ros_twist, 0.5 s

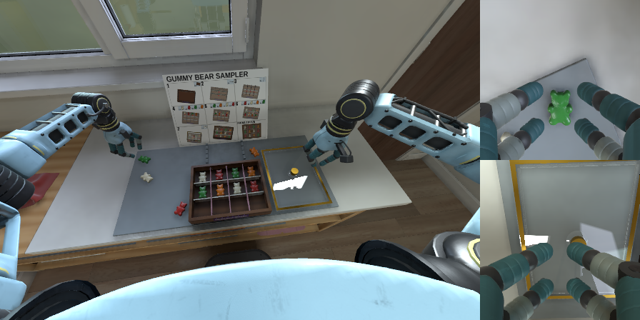R 395 -293 159, 0 0 -100, 0 100 0, 11, tips 19 -13 131, 19 14 131, -19 14 131, -19 -14 131. L 579 389 69, 0 3 -100, 91 -42 -1, 28, tips 19 22 131, 19 -22 131, -19 -22 131, -19 21 131. Base. Camera 125 -8 593, 56 -6 -83, -11 -99 0

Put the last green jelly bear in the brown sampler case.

right_twist: {linear: {x: 0.000, y: 0.000, z: 0.000}, angular: {x: 0.00, y: 0.00, z: 0.00}}
right_gripper: {position: 0.011}
right_thumb: {thumb_x: 0.000, thumb_y: 0.000, thumb_z: 0.000}
right_index: {index_x: 0.000, index_y: 0.000, index_z: 0.000}
right_middle: {middle_x: 0.000, middle_y: 0.000, middle_z: 0.000}
right_ring: {ring_x: 0.000, ring_y: 0.000, ring_z: 0.000}
left_twist: {linear: {x: 0.000, y: 0.000, z: -0.004}, angular: {x: 0.00, y: 0.00, z: 0.00}}
left_gripper: {position: 0.028}
left_thumb: {thumb_x: 0.000, thumb_y: 0.000, thumb_z: 0.000}
left_index: {index_x: 0.000, index_y: 0.000, index_z: 0.000}
left_middle: {middle_x: 0.000, middle_y: 0.000, middle_z: 0.000}
left_ring: {ring_x: 0.000, ring_y: 0.000, ring_z: 0.000}
cmd_vel: {linear: {x: 0.000, y: 0.000}, angular: {z: 0.000}}
